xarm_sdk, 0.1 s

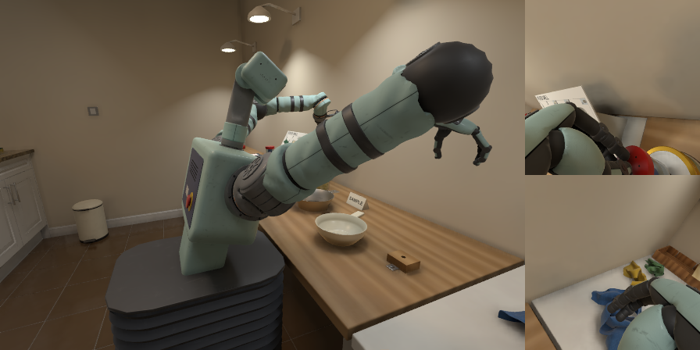R 542 -306 1101, 32 11 -94, 32 -95 0, 60, tips 12 3 104, 18 75 106, 3 75 105. L 660 392 1066, 0 0 -100, -58 -81 0, 0, tips 12 -31 105, 18 -42 105, 4 -42 105. Base. Camera -73 -658 1210, 35 90 -25, 93 -37 -2
right.set_servo_cartesian([542.3, -305.6, 1100.6, -179.9, -20.0, 18.8])
right.set_gripper_position(632)
right.move_thumb(12.5, 2.8, 104.3)
right.move_index(18.0, 75.2, 105.5)
right.move_middle(3.1, 75.4, 105.0)
left.set_servo_cartesian([660.1, 392.4, 1066.1, -180.0, 0.2, -35.4])
left.set_gripper_position(0)
left.move_thumb(12.5, -30.9, 104.6)
left.move_index(18.1, -42.4, 104.9)
left.move_middle(3.6, -42.3, 105.1)
base.move(0.0, 0.0, 0.0)

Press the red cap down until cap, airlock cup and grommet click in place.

right.set_servo_cartesian([542.4, -305.5, 1100.5, -179.9, -20.0, 18.8])
right.set_gripper_position(636)
right.move_thumb(12.6, 2.6, 104.3)
right.move_index(18.0, 75.4, 105.5)
right.move_middle(3.1, 75.6, 105.0)
left.set_servo_cartesian([659.6, 392.4, 1064.5, -180.0, 0.2, -35.4])
left.set_gripper_position(5)
left.move_thumb(12.5, -35.8, 104.5)
left.move_index(18.0, -42.1, 104.8)
left.move_middle(3.6, -42.8, 105.4)
